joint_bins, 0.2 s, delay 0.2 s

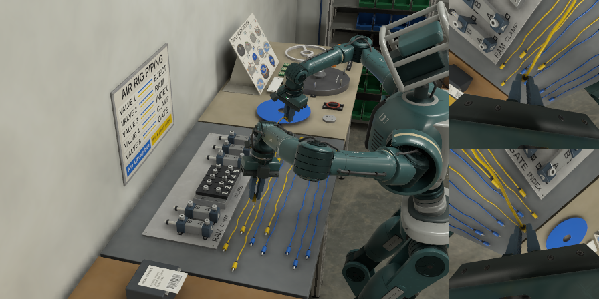R joints 108 55 -107 109 86 -89 -8, 463 -289 150, 13 -20 -97, 86 -47 21, 12. L joints 115 41 -118 106 94 -81 0, 469 220 144, 12 20 -97, -87 -46 -20, 12. Torso joints 407. Base. Camera 146 1530 1129, 26 -81 -52, -96 -29 -2

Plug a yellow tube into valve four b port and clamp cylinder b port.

122 116 136 105 132 147 134 0 121 136 134 104 134 147 113 0 129 128 128 128
